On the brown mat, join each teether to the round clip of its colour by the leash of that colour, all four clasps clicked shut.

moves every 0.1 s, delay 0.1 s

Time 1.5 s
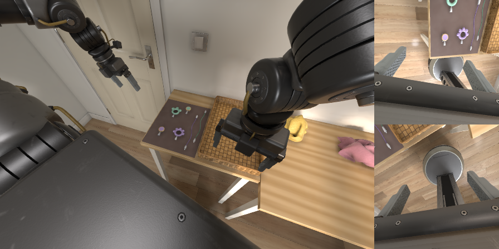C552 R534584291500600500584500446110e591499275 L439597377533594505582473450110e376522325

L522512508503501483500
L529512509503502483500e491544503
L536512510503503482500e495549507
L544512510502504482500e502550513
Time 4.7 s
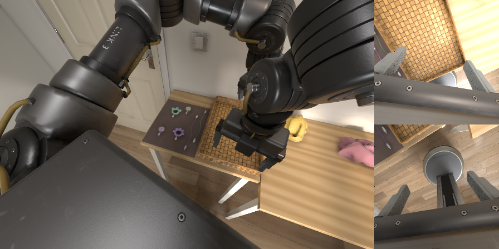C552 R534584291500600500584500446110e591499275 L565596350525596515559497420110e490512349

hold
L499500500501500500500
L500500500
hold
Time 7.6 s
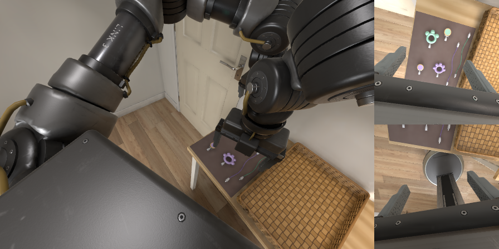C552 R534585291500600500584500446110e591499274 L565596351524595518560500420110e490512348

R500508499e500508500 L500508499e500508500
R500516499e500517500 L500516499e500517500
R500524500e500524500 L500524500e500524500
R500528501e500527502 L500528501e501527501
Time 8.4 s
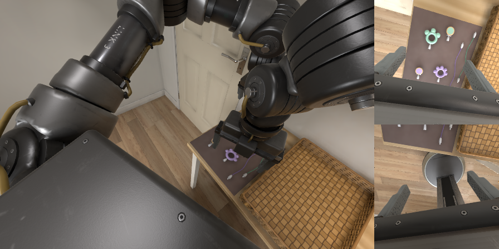C552 R533587291500600500584500446110e591501275 L565598351524595518560500420110e491514349

R500521500e500522499 L500521500e500522500
R500522500e500523499 L500522500e500523500
R500523500e500523500 L500523500e500523500
R500522500e500522500 L500522500e500522500
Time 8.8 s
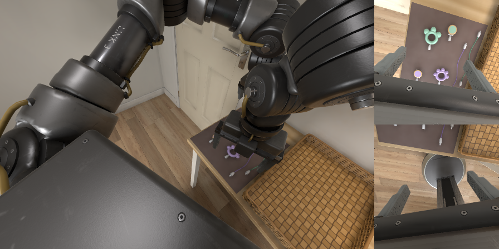C552 R534586291500600500584500446110e591501275 L565597351524595518560500420110e491514349

R500519500e500520498 L500518500e499519499
R500511500e500514497 L500511500e499513498
R500504500
hold
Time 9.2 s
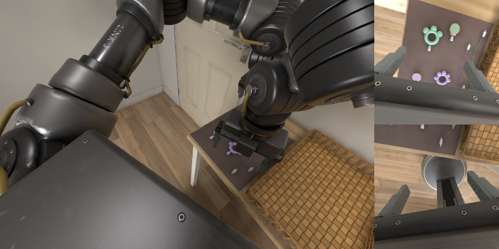C552 R534584291500600500584500446110e591499274 L565596351524595518560500420110e490512348

hold
hold
hold
R503503502501501499460e500497498 L498502499500504500460
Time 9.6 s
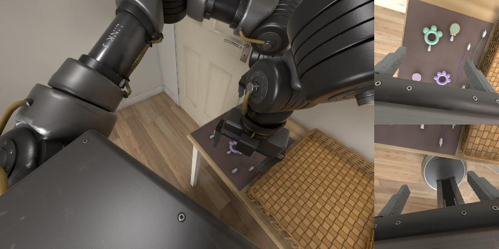C552 R534585291500600500584500446110e591499275 L565596351524595518560500420110e490512348

R508505505502501499460e500494495 L497503499500509501460
R516510511504503497460e502494495 L494505498499517502460
R524515516506504496460e505499497 L492508497499526502463
R532521522508506494460 L489511497498535503500
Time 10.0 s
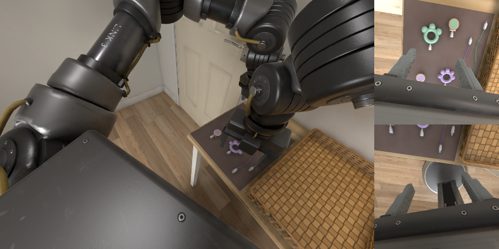C552 R539588295504600505582500443076e592498273 L563597350526596512542500409061e487513351

R538525527509507493460 L486513497499541504500
R543528531510508492468 L485514496499546505500
R546530532511508491500e503508504 L485515495500548505500e495501503
R547530532511508490500e499508505 L485515496501549505500e500497500
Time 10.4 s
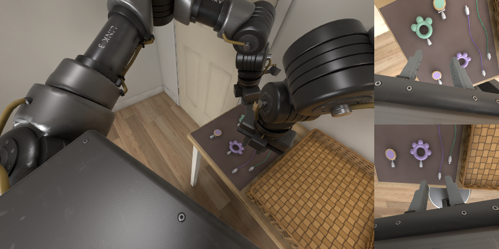C552 R555599306514598516576500435029e595503275 L557603348522597496484500401053e483515353

R547528532511509490500e500513508 L484514495502549504500e505496496
R547529532511509490500e503523512 L484514495502549504500e508497495
R547530533511509489500 L485515496503549504500e511496493
R546530532510508489500 L485515496504549503500e513495492
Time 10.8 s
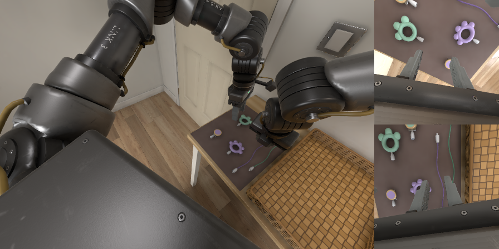C552 R573610319530592527568500426029e595510279 L551608347511599488427500432053e486513351

R542527529509507490500 L484515495504549502500e511498494
R537523525508506491500 L484514495505549502500e510502496
R530519521506505492500 L484515495505549501500e506507500
R521513516504504495500 L484515496505549500500e504505500
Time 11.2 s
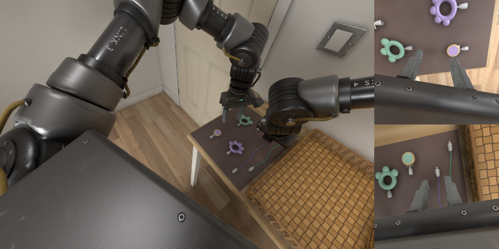C552 R588620329543584533561499421029e595520284 L545614345501600490400500491053e489513350

R513508510503503497500 L484515496504549499500e500507503
R506504504502501498500 L485514496504548499500e499504503
L485513495504545498500e496506505
L487511496504539498500e494507506
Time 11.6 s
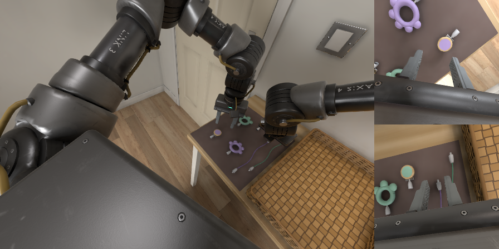C552 R592622332546582534559500419029e595522285 L539620343498600496415500553053e489516351

R499500500 L489510497503533498500
L493507498502524498500
L495504498501515499500
L498502499500507500500
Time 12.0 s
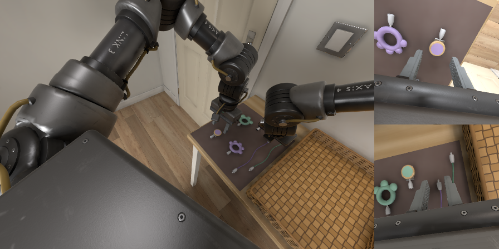C552 R591622332546582534559500420029e595522285 L536623342500600500439500579053e487517352

L499500500500502500500
hold
L500500500
hold
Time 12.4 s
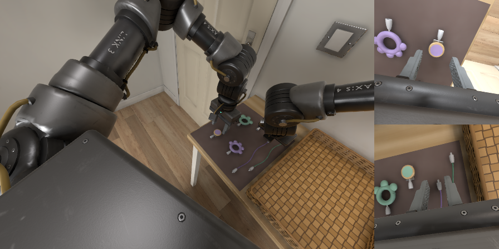C552 R591622332546582534559500420029e595522285 L536623342500600500440500580053e486517353

R500503499 L500503500
R500508499 L500508499
R499514499 L500514499
R499518500 L500518500
R500518500 L500518500
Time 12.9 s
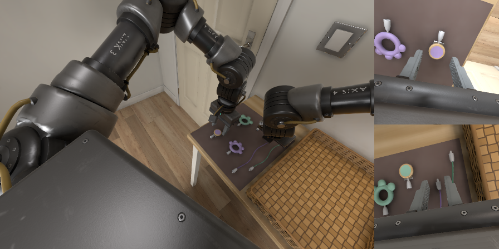C552 R591626332546582534559500419029e594526286 L536627342500600500440500580053e488520353

R500515500 L500516500
R500510500 L500511499e500514505
R500506500 L500506500e497513506
R500503499 L500502500e497509504
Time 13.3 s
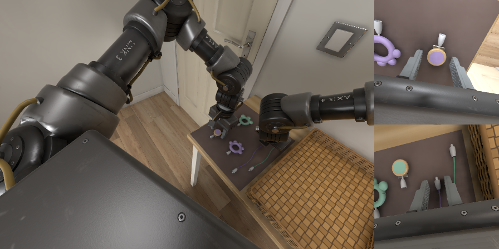C552 R591631332546582534559500420029e594530288 L536633342500600500440500580053e488526355

hold
hold
hold
R500500500500500501471 L500500500500501500469
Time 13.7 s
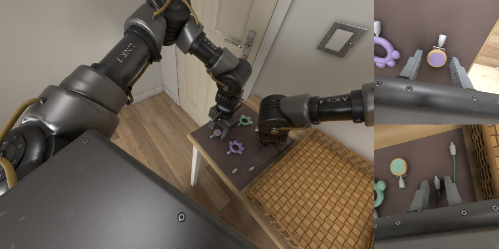C552 R591631332546582534559500420029e594530288 L536633342500600500440500580053e488526355

hold
hold
hold
hold
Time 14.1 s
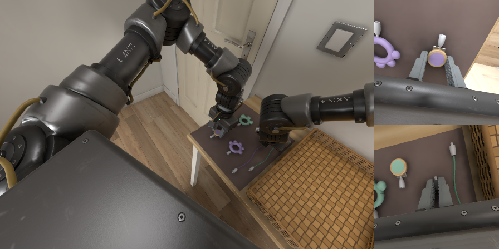C552 R591631332546582534559500420009e595530287 L536633342500600500441500581034e488526355

hold
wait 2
R500497500 L500496500
R500495500 L501492501500499500500
R498492500 L505486505500498500500
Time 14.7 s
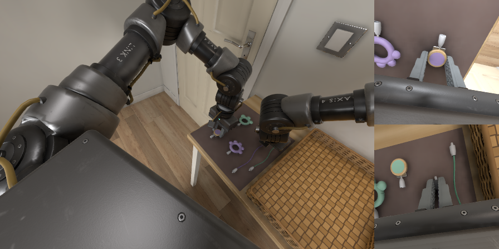C552 R591630332546582534559500420009e595529287 L536631342500600500441500580033e487526355

R495492500500498500500 L511484511500496500500
R487494500500494500500 L522485522500493500500
R479497501500490500500 L532489531500489500500
R467500502500486500500 L540494534501485500500
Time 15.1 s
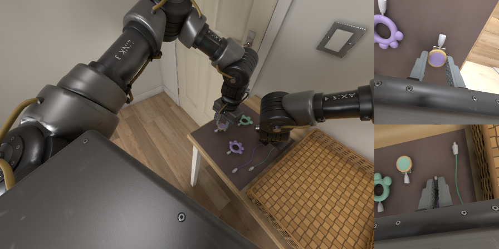C552 R587628332543582537565500424009e594527287 L543626350500600499434500575033e491524354

R458500502500482500500 L543497531501482499500
R450501502499478500500 L539499516501481499500
R449500502499478501500 L532500499501480499500
R454501502499480501500 L523503483501482500500
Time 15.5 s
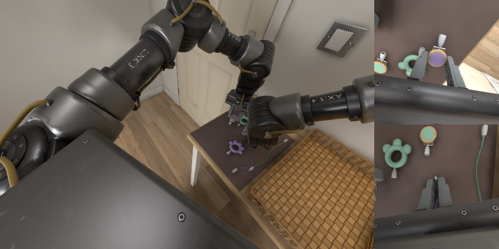C552 R569628333532583546583499444009e587526289 L558625357500600500417500556033e502529348

R462501501500483501500 L515506476500484500500
R474502501500488500500 L508508477500489500500
R484501501500493500500 L504511482500492500500
R493501500 L502510490
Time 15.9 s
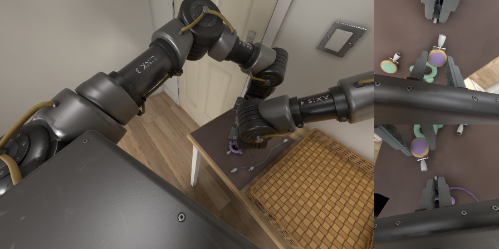C552 R557629333523583551591500459009e583527291 L563628349500600501409500541033e506533346

R498500500 L501508496
hold
R500500500
L500500500
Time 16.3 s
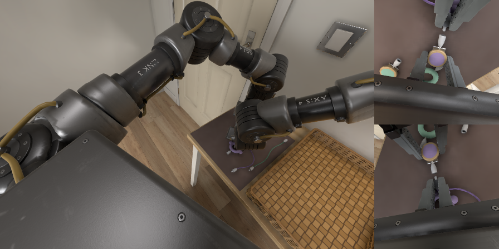C552 R557629333523583551591500460009e583527291 L563630348500600500408500540033e507534346

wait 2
R500499501
R501499503
R502499504
R503500505
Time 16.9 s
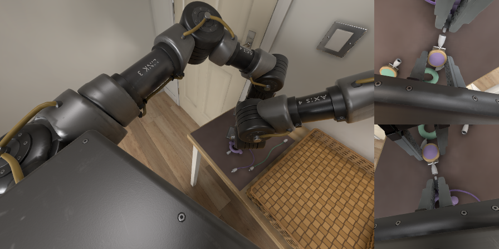C552 R557629334523583551591500460009e583527291 L563630348500600500408500540033e507534346

R504500508 L500500500499500500500
R505499510501500499500
R505499511502500499500 L500501499498500501500
R506498511 L500501497
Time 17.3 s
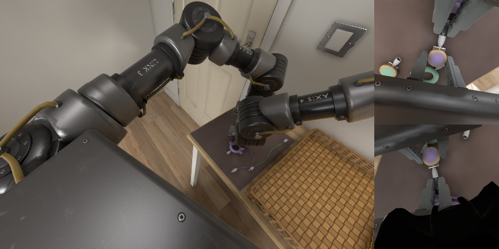C552 R558629337523583551592500460009e584527290 L563630349501600500408500540033e507534346

R506498510503500499500 L500501495497501501500
R506498509
hold
hold
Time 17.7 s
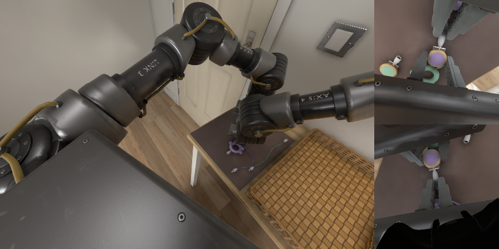C552 R559629338522583551592500460009e585528290 L564630349501600500408501540033e507535346

hold
R502498503502501499500 L498501493498500501500
R501499500 L498501493499500501500
R499499497501500500500 L497501494
R498499495500500500500 L498500495500500500500
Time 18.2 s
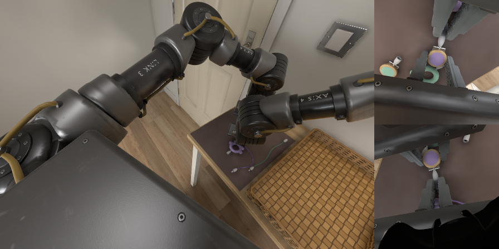C552 R559629337523583551592500460009e585528290 L563630348500600500408500540033e507534346

R497499495
R497500496 L499500499
R498500497
hold
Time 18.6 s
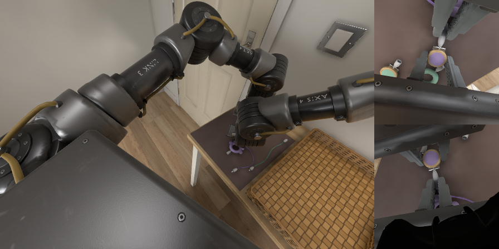C552 R558629336523583552592500460009e584528291 L563630347500600499408500540033e507534346

L501500502501499500500
hold
hold
R499503500 L500503502
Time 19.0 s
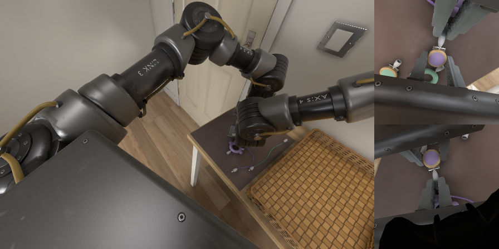C552 R558629336523582552592500460009e584528291 L563630347500600500408500540033e507534346

R500506501 L500506502e502501499
R500506501 L501507501
R500504500499500500513 L501504501501500499514
hold
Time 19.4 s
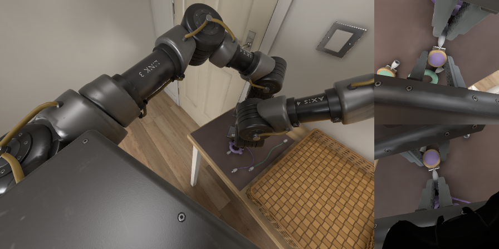C552 R558631336523583551592500460009e584530291 L563633348500600500408500539033e507535346

L500501500500500500500
R500500500
hold
hold
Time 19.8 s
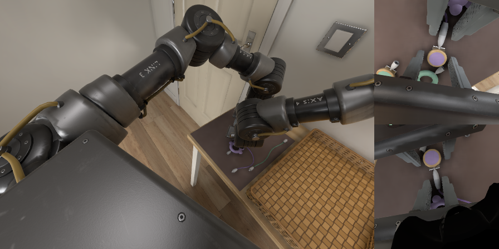C552 R558631336523583551592499460022e584530291 L563633348500600500408500539047e507536346

hold
hold
hold
R500496500 L500496500
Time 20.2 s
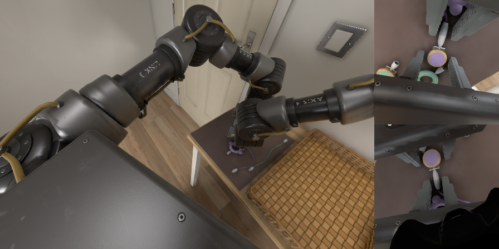C552 R558631336523583551592499460022e584530291 L563633348500600500408500539047e507536346

R500492499 L500493500
R501485496501504500500 L500490500
R502480490501508500507 L499489499500500500540
R505474482500516500500e483476497 L499491499
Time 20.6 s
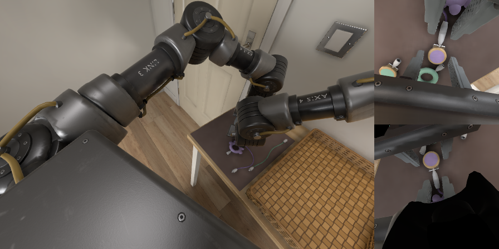C552 R559627335525583550590500455022e583526290 L563630348500600500408500539050e507533346

R507471472499524500500 L499495500
R510469463500534500500
R512469456500541500500e467467493
R513471452500546500500e465463489
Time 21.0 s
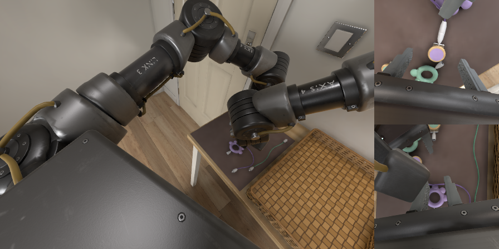C552 R562615322542583536565500424029e574514288 L563629348500600500408500539087e507532346

R514474451500548499500e474470489
R513480452499549499500e486481492
R512486455499549500500e495486493
R510493458499549500500e500490495 L501500500
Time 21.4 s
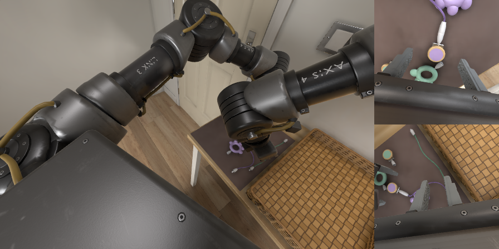C552 R567607304556583504506500400029e567505285 L563628348500600500408500539087e507532346

R509498460499550500500e512498498
R507499464499549500500e521502499
R506500467499549500500e527502497
R505501472499549500500e535505495 L501500499500501500500
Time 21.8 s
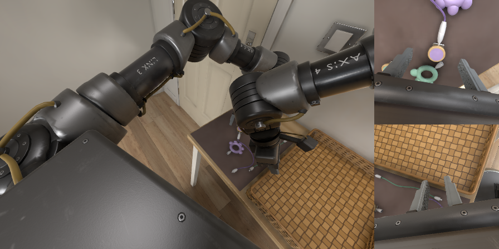C552 R570606289546583468443500418029e573504283 L563629348500600500408500539087e507533346

R504500476500549500500 L502499498500503500500
R502500479500548500500 L503497495500507500500
R500500482499548500500 L504496491500511500500
R499500486499548500500 L502495484500515500500
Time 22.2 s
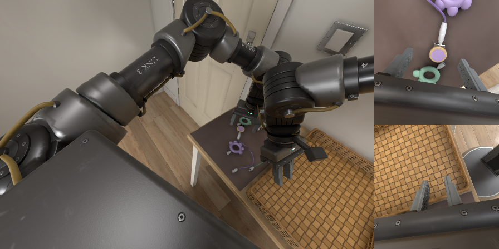C552 R571606281517583446405500469029e593509280 L564628346500600500412500547087e507531345

R498500489499548500500 L498494477500519500500
R497500492500548500500 L489493469500521500500
R496501494500548500500e563525462 L480492462500522500500
R495504496500546500500e558529460 L474493461500520500500
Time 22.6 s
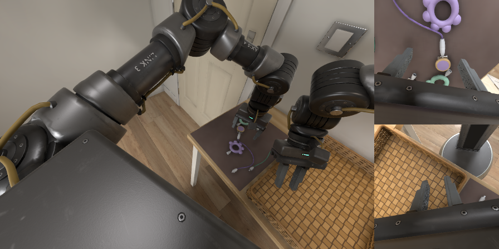C552 R570606277481582447406500533029e618518269 L560625335500600500427500569087e506526344

R495509498499542500500e552535461 L473494463500517500500
R495514499499535501500 L478496473500512500500
R497517500499528501500 L485498481499508500500
R498518500500518500500 L493499491
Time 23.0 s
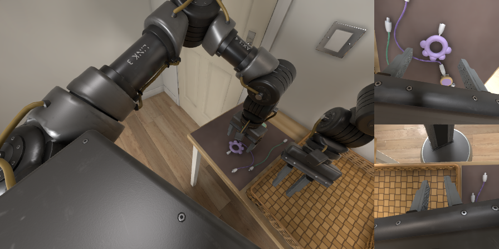C552 R569611277457582461433500574029e635531256 L552623324501600501441500581087e503523345

R498517500500510500500
R499514500
R499510500500501500500
hold
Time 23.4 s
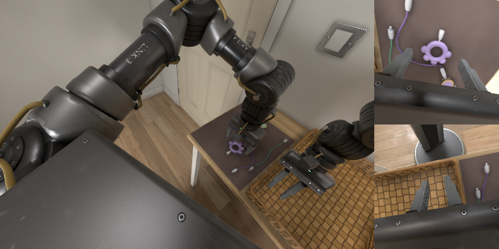C552 R568616277454582465440500580029e637537254 L552623323501600500442500582087e503523345

R500502500
hold
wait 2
L499505500
L499511500501500501500e505505498
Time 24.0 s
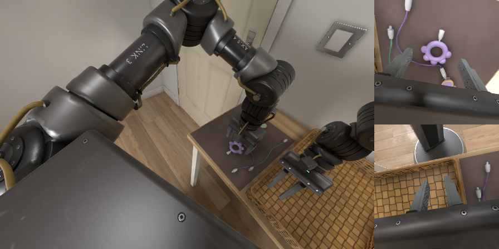C552 R568617277454582465440500580029e637537254 L551624323501600500442500581087e503523346

L500517501e507509498
L501519501e507512499
L500517500e504512501
L499513500
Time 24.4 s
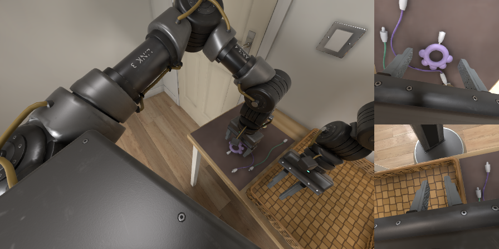C552 R568617277454582465440500580029e637537254 L551631323500600501442499581087e505527345

L499508500
L500504500
hold
hold
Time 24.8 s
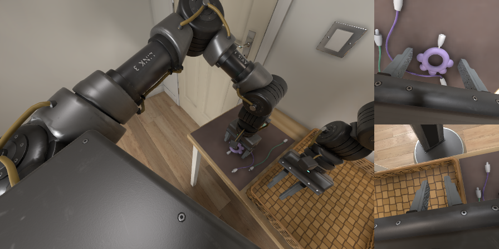C552 R568617277454582465440500580029e637537254 L551633323500600501442499581087e506529345

L500500500500501500460
L500500500500501500460
L500500500500500500460
L500500500500500500460
L500500500500500500469
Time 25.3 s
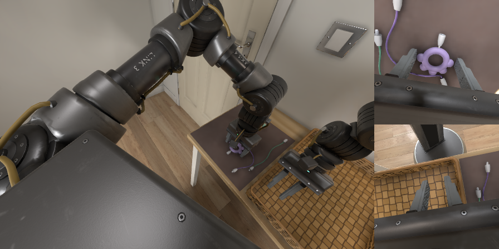C552 R568617277454582465440500580029e637537254 L551633323500600501442499582067e506529345

hold
hold
hold
hold
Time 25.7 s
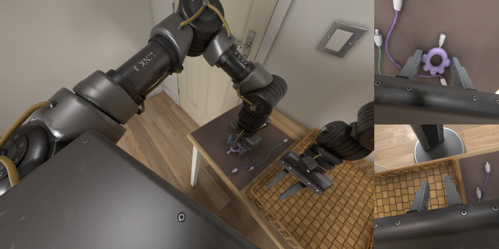C552 R568617277454582465440500580029e637537254 L551633323500600501443499582053e506529345

hold
hold
R500498500 L499497500500499500500
R499497500 L499494500500497500500
R498496501 L496490501500493500500
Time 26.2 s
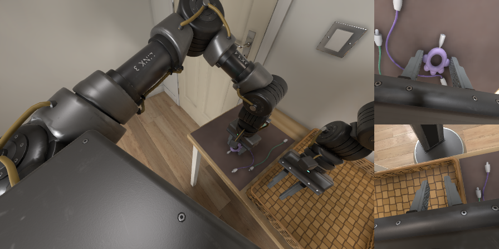C552 R568616277454582465440500580029e637536254 L551632323500600501442499581050e505528345

R496496503500501500500 L493488503500487500500
R490497509500502500500 L488490505500479500500
R484498516500503500500 L484493507499471500500
R476500523500504500500 L480496508499464500500
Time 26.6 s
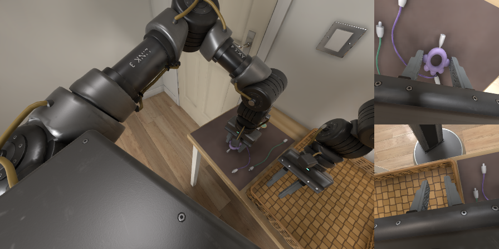C552 R566615279453582466441500581029e635537257 L548628324500600501426499567050e500527349

R471500528500505500500 L478497509500459500500e479501514
R467501531500505500500 L476497509500456500500e478501513
R467501531501506500500 L476496509500455500500e477501513
R470506527500505499500 L477497509500456500500e477504513
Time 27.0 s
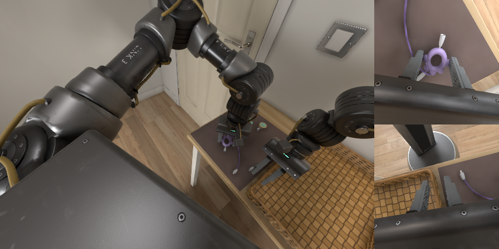C552 R555615290451582469446500584029e627539266 L540627328500600500402500518050e491527354

R476509523500505499500 L478497508500459500500e477502512
R484512516 L481498508500464500500e479501510
R491513509 L485497506500470500500
R496511503 L490498504500479501500
